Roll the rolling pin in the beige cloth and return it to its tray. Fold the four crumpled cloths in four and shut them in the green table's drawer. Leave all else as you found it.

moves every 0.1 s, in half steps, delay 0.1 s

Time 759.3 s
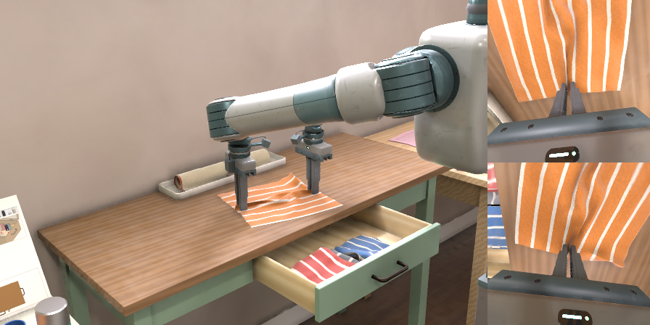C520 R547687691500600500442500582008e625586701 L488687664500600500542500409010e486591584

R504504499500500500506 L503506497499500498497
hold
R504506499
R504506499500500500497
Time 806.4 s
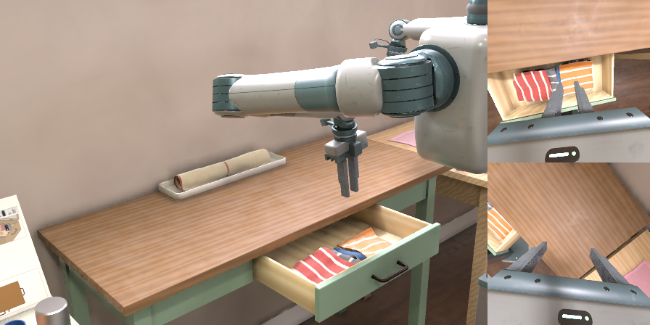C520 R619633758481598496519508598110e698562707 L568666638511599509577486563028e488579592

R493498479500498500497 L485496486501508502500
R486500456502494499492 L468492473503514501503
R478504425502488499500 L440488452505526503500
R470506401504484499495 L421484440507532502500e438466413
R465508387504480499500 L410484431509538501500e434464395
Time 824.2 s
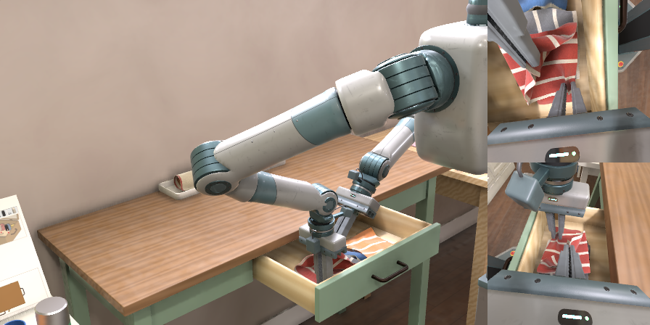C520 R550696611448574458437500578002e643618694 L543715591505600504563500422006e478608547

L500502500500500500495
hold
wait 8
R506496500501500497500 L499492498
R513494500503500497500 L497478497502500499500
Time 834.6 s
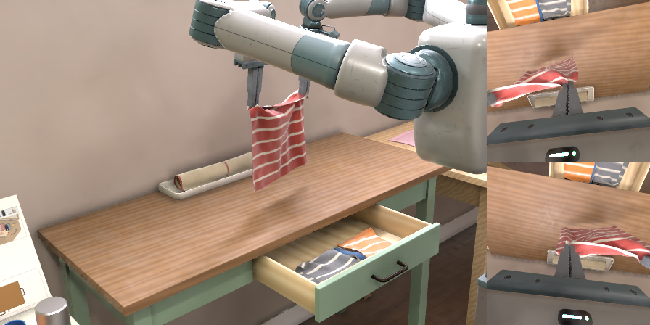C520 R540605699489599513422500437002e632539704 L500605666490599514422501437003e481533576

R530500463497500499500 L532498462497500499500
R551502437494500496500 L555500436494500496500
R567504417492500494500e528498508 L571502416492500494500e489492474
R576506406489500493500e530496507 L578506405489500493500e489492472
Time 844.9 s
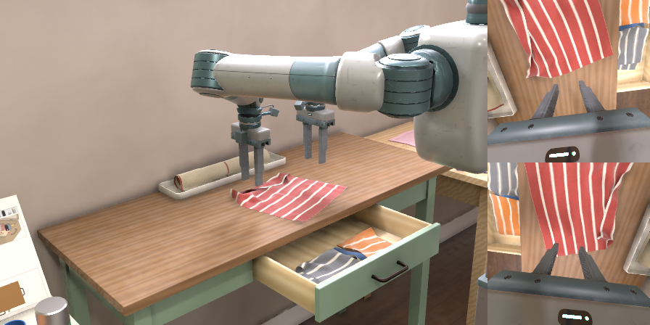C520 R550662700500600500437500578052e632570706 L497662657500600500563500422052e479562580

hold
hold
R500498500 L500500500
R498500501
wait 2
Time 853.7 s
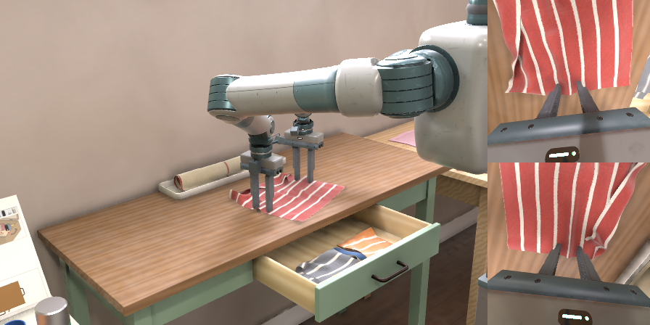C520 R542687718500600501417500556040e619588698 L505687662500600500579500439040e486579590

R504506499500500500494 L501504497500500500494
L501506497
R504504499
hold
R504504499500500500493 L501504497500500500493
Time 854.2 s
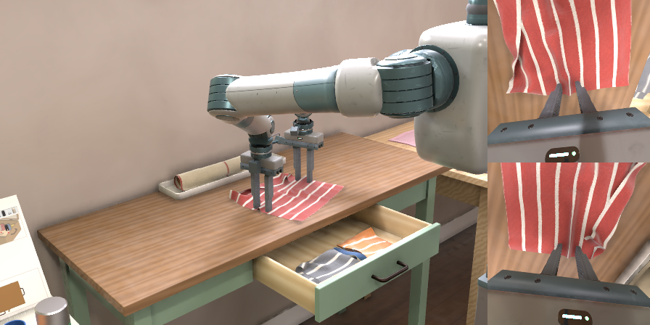C520 R542687718500600501417500556034e619588698 L505687662500600500579500439034e486579590

R504506499
L501506497
hold
R504504499500500500493 L501504497500500500493
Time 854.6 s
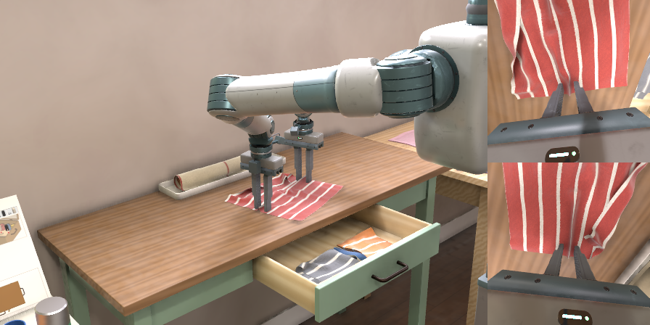C520 R542687718500600501417500556027e619588698 L505687662500600500579500439027e486579590

hold
L501506497
R502506499
R502506499500500500493 L501506497500500500493
L501504497
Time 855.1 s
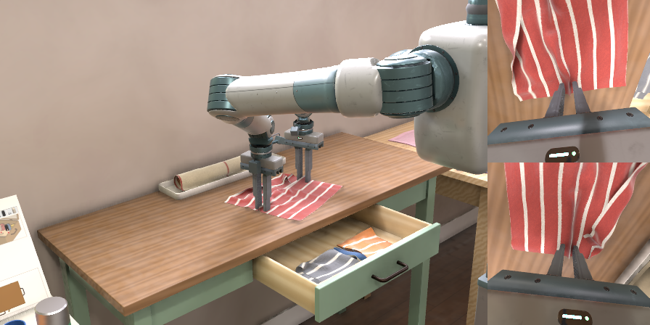C520 R542687718500600501417500556020e619588698 L505687662500600500579500439020e486579590

R502504499
hold
R504504499500500500495 L501506497500500500494
hold
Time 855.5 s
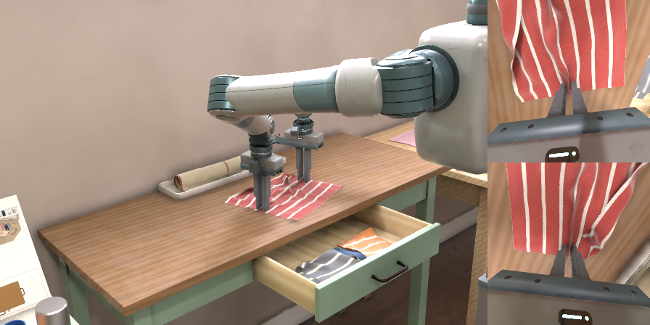C520 R542687718500600501417500556008e619588698 L505687662500600500579500439007e486579590

R504506499500500500497
hold
R504504499 L501504497500500500495
hold
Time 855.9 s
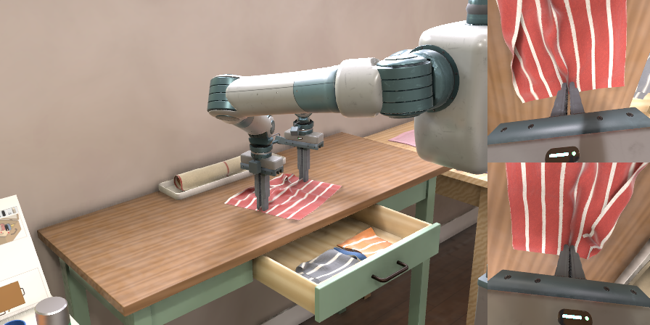C520 R542687718500600501417500556003e619588698 L505687662500600500579500439003e486579590

hold
R502506499 L501506497
hold
L501504497
R504504499
hold
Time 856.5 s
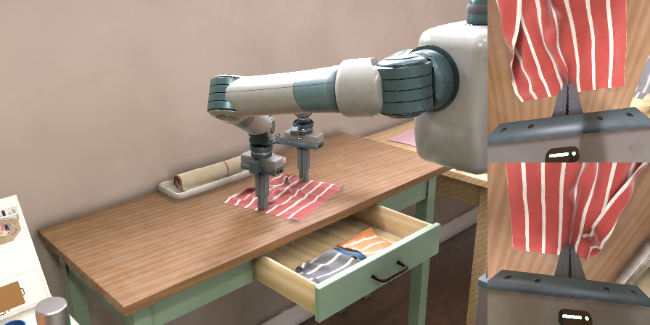C520 R542687718500600501417500556003e619588698 L505687662499600500579500439003e486579590

L501506497
hold
R504506499 L501504497
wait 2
R504504499
L501506497
hold
R502506499
L501504497
hold
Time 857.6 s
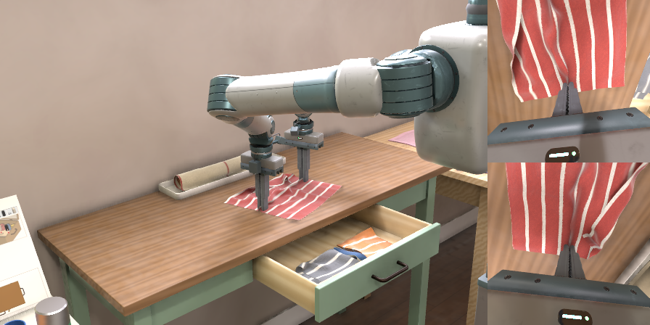C520 R542687718500600501417500556003e619588698 L505687662500600500579500439003e486579590

R504504499
hold
L501506497
R504506499
L501504497
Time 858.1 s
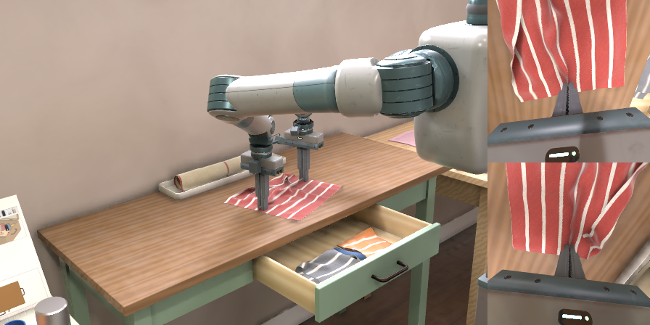C520 R542687718500600501417500556003e619588698 L505687662500600500579500439003e486579590

hold
R502504499
hold
L501506497
R504506499
hold
R504504499 L501504497
hold
hold
R504506499
hold
hold
R504504499
L501506497
hold
hold
R502506499 L501504497
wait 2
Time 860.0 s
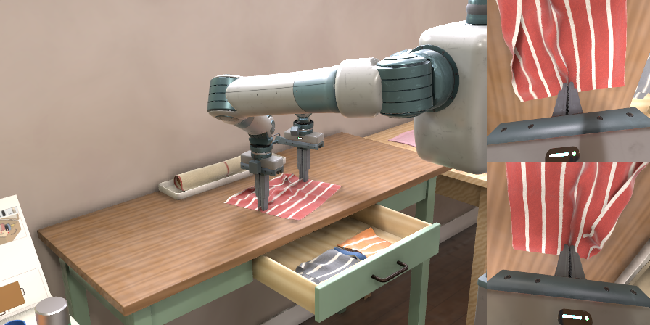C520 R542687718500600501417500556003e619588698 L505687662500600500579500439003e486579589

hold
R504504499 L501506497
hold
hold
L501504497
R504506499
hold
hold
R504504499
L501506497
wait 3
R504490494 L501490496
R507474489500502500500 L500474494499502498500
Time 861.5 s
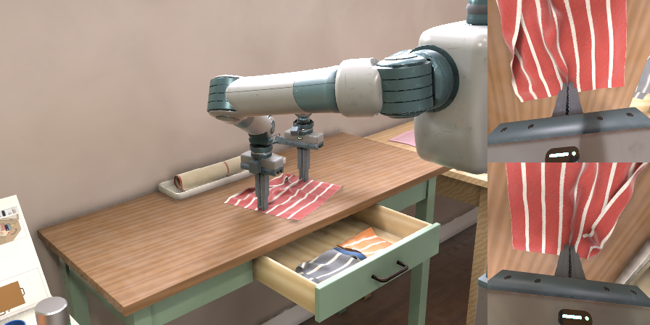C520 R542687718500600501417500556003e620588698 L505687662500600500579500439003e486579589

R513450481500506500500 L499448490499504498500
R517426474498508501500 L499426485500506500500
R522416465498510501500 L504416480500508500500
R524416463498510501500e530450522 L505416475500508500500e483448480
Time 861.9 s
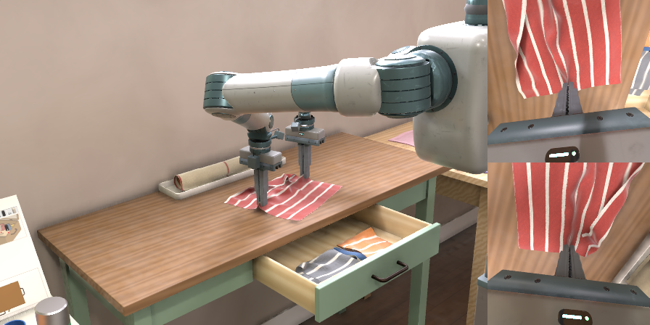C520 R543681716500600501418500558003e623584701 L504681662500600500578500438002e484576587

R525424460498510501500 L506424475499508498500e482452478
R526430458497510499500 L506430475499508498500e486454482
R529436455499512498500 L505436471500508500500
R530438450499512498500 L511438469500508500500
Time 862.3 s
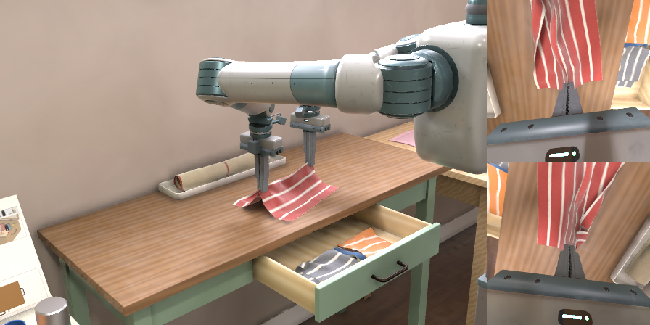C520 R547669710499600500422499562003e629576705 L505669658500600500575500434002e481567583

R533440447500512500500 L513440464500508500500
R536442442500510500500 L517442461500508500500
R540442441500510500500 L520442458498508501500
R541446438497510499500 L523446455497510499500
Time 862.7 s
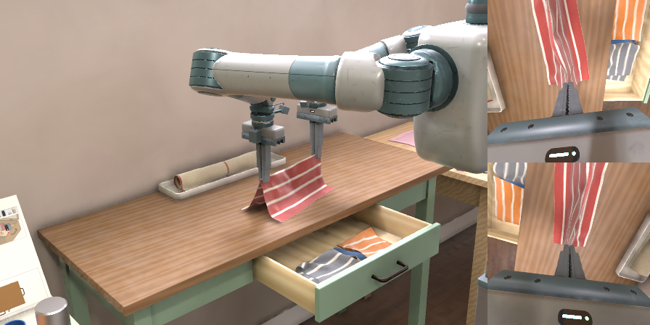C520 R552659702500600500426499567003e635570708 L507659653500600500572500431002e478560578

R542448436497510499500e530470509 L526448451497510499500
R545452433497510499500e525470506 L527452447499510498500e488466468
R548454428499510498500 L531454446500508500500
R549456425500510500500 L531458441500508500500
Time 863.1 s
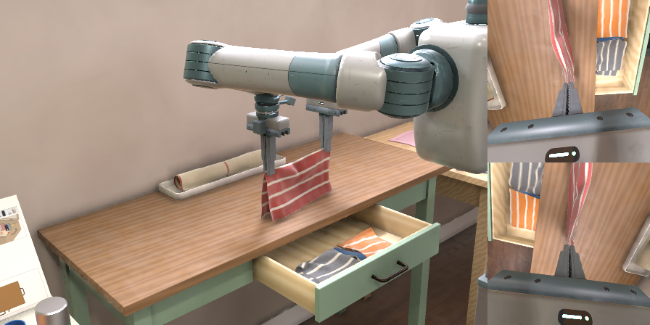C520 R559651692500600500430500571003e640565709 L510651646500600500569500427002e476555573

R552460422500510500500 L537462439500508500500
R553466424500512500500 L536466438500510500500
R547474430497510499500 L533472445
R538482443497508499500 L527480455497506499500
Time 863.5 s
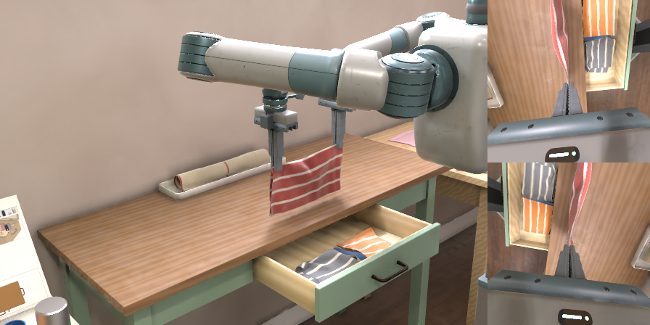C520 R567644680499600501434499575003e645561710 L516644636500600501565500424002e474550567

R526488464 L518488471497504499500
hold
hold
hold
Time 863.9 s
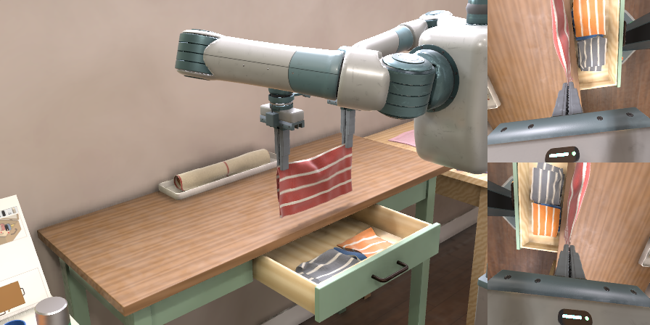C520 R571642673499600500437500577003e647560711 L519642631500600500563500422002e473548564

hold
hold
hold
hold
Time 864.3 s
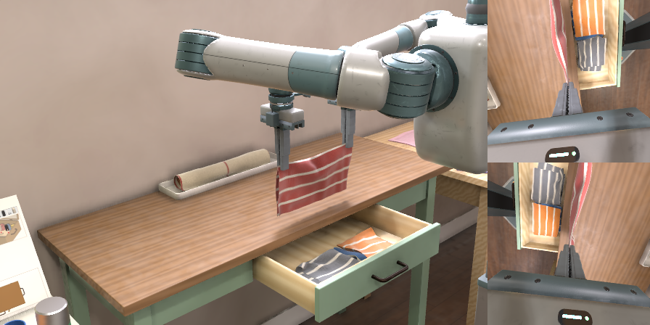C520 R572642673500600500437500577003e647560711 L519642631500600500563499422002e473548564

hold
hold
hold
hold
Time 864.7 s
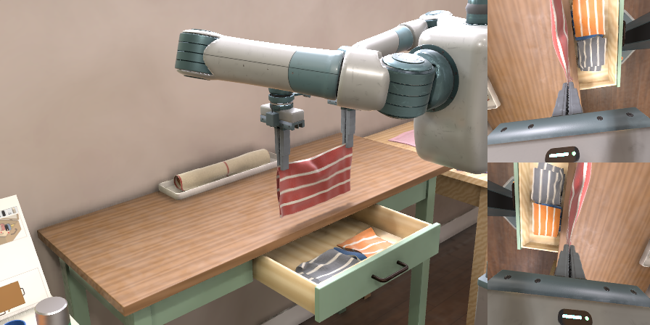C520 R572642673500600500437500577003e647560711 L519642631500600500563499422002e473548564

hold
hold
hold
hold
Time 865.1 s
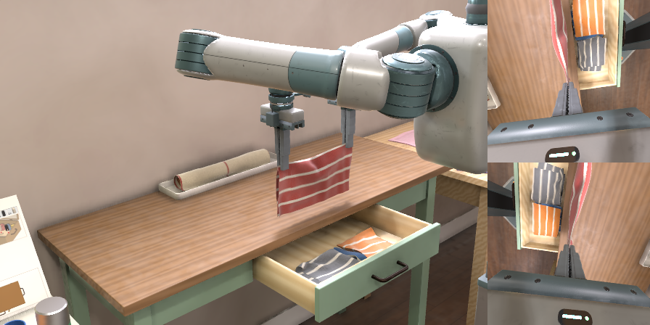C520 R572642673500600500437500577003e647560711 L519642631500600500563499422002e473548564

hold
R501498497
hold
hold
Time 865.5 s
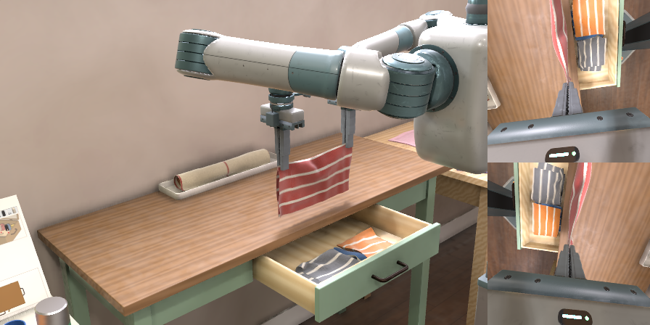C520 R572642673500600500437500577003e647560711 L519642631500600500563499422002e473548564

hold
hold
hold
hold
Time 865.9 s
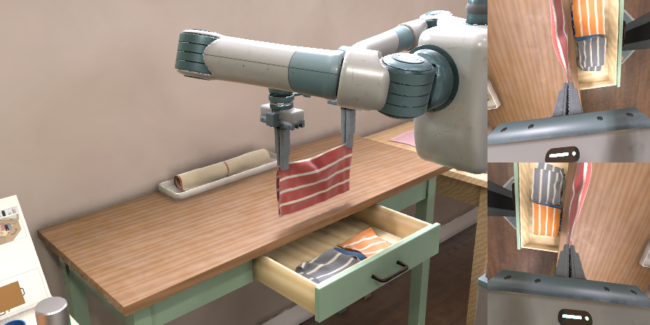C520 R572642673500600500437500577003e647560711 L519642631500600500563499422002e473548564

hold
hold
hold
R513502481e500498500 L515502482
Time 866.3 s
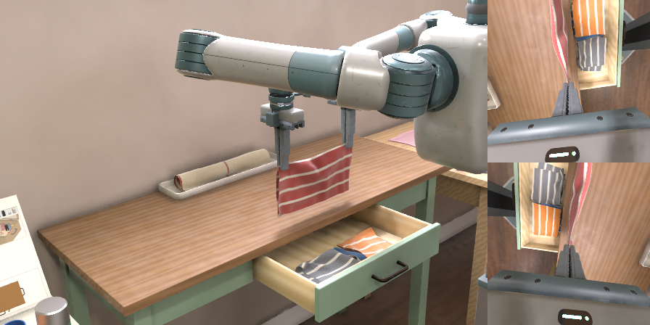C520 R572642673500600500437500577003e647560711 L519642631500600500563499422002e473548564

R528504463e502498499 L529504465e499500496
R545510443 L545510443e498502492
R553512432 L553512432
R553518432 L553518432
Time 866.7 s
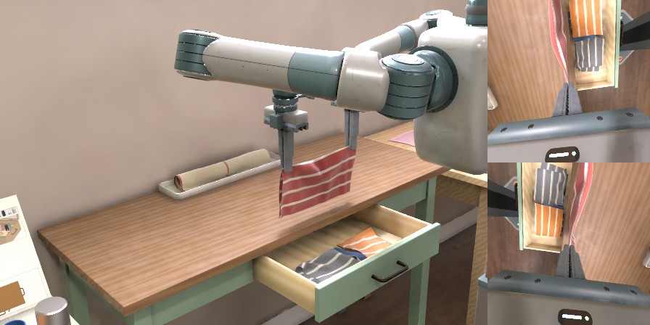C520 R575643669500600500437500577003e647559711 L522643627500600500563500422002e473548563

R546522441 L548522440
R536524455 L538524454
R527528466499500498500 L527528466500500500500
R518528477 L520530477
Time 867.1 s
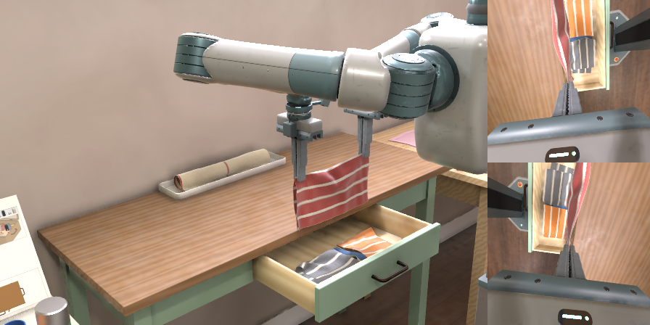C520 R582646659499600500437500577003e648562711 L530646617500600500563500422002e472550562

R510532486 L511532488
R497534503 L497534505
R483538520 L483538520
R473532534 L473532534
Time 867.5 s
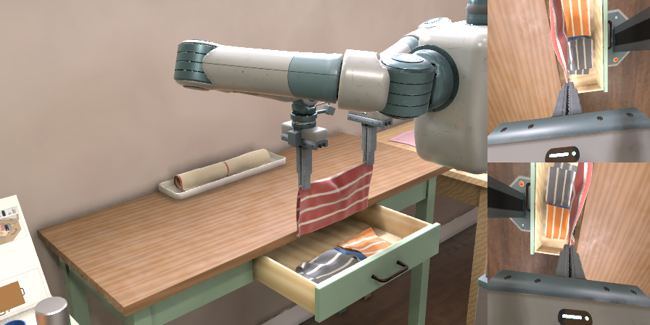C520 R584651657500600500437500577003e647566711 L532651615500600500563500422002e472554563

R468526542 L468524542e504508513
R462514546 L464514545
R461508549 L461508549
R461506549 L461506549
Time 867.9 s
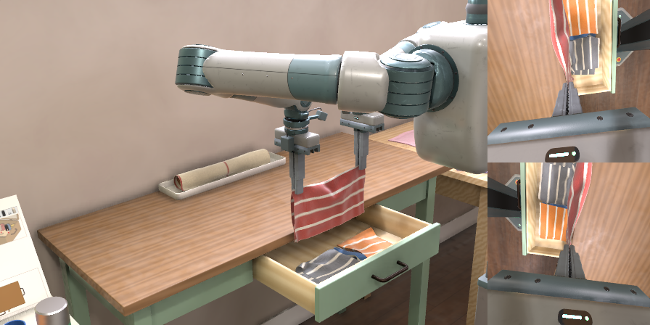C520 R579656663501600499437501577003e646569710 L527656621500600500563499422002e472557565

R461508549 L461508549
R463512548497500499500e484504497 L463512548499500498500
R462518546497500497500e482504497 L462518546497500497500
R464522545494500496500 L464522545494500496500
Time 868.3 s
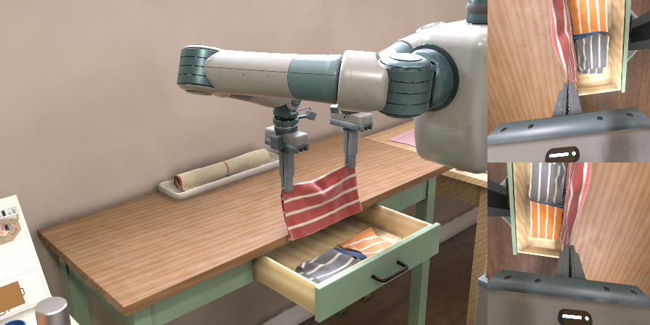C520 R573658671501600499437501577003e645569710 L521658629501600499563499422002e473558567

R466524543494500496500 L466524543494500496500
R467528540492500494500 L468528542492500494500
R469530540492502494500 L469530540492500494500
R470532537491500492500 L470532537491502492500
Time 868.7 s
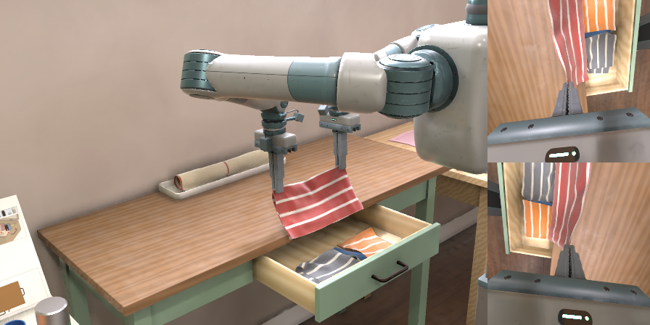C520 R567662678504600495437506577003e641571709 L515662636504600496563494423002e474561571

R470534537491500492500 L472534537491502492500e518530536
R472536537491500492500 L469534535491500492500e523532543
R472536537491500492500 L472536537489500493500
R472536537489500493500 L471536535489500493500
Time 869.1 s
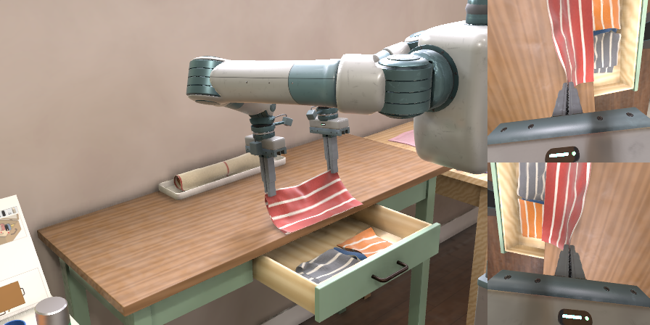C520 R562668684509599490437514577003e636575707 L510667643508599490562487423002e477566576

R471536535489500493500 L474536536489500491500
R471536535489500493500 L471536535491500490500
R471536535491500490500 L472536537491500490500
R472536537491500490500 L469536535489500493500
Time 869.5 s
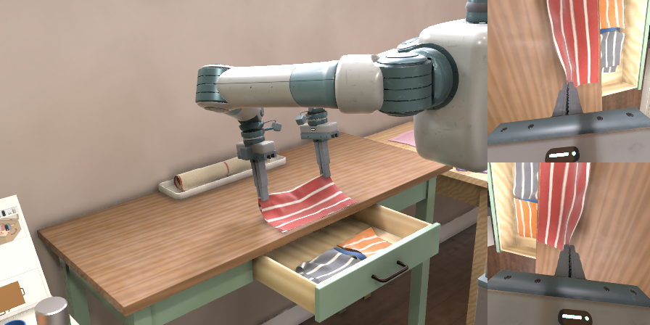C520 R557674691513598483438521576003e629580704 L505673649513598484561479424002e481572583

R470534537491500490500 L470536537489500493500
R470532537489500493500 L470532537489500493500
R470530537491500492500 L470530537491500492500
R475524531492500494500 L475524531492500494500
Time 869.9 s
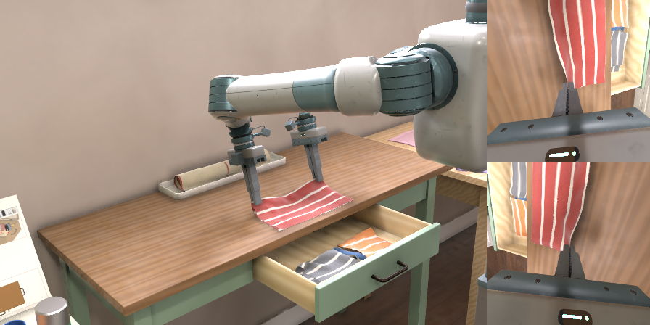C520 R552679697519596477439529574003e619586698 L500680655518596478560471426002e488580591

R481518525494500496500 L481518525494500496500
L490510514
R497502505
R500498500
